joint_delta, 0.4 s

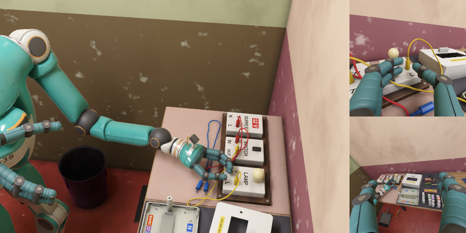R joints 71 72 1 124 79 -75 131, 499 -187 452, 78 53 -34, 50 -85 -17, 126, tips 0 -75 146, 12 74 147, -12 74 147. L joints 39 9 8 84 24 -19 72, 719 230 67, 99 -14 -5, -14 -99 -1, 19, tips 0 18 145, 12 -17 146, -12 -18 147. Torso joints 446. Base. Camera 905 -522 998, -31 66 -68, 91 42 0

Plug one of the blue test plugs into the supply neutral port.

L517467563596478283612499t500500500i500499500m500501500 B500500500
